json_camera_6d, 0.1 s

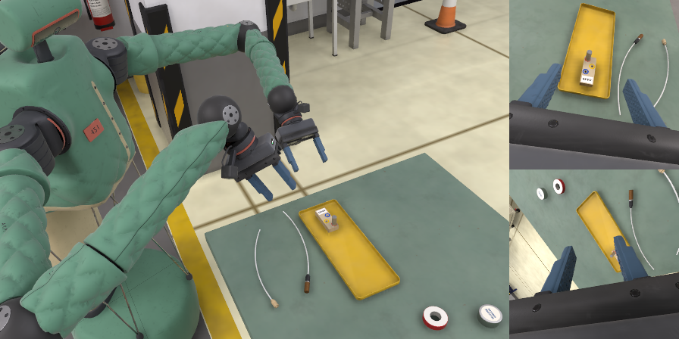R 54 42 984, 59 69 42, -80 43 42, 50. L 156 -20 1300, 36 89 -27, -92 30 -24, 80. Camera 984, -9 -76 -64
{"right": {"position": [0.054, 0.042, 0.984], "rotation": [-0.111, 0.580, -0.807, -0.800, 0.430, 0.418], "gripper": 0.050}, "left": {"position": [0.156, -0.020, 1.300], "rotation": [0.130, -0.338, -0.932, -0.923, 0.302, -0.238], "gripper": 0.080}}

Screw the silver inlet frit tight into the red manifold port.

{"done": true}
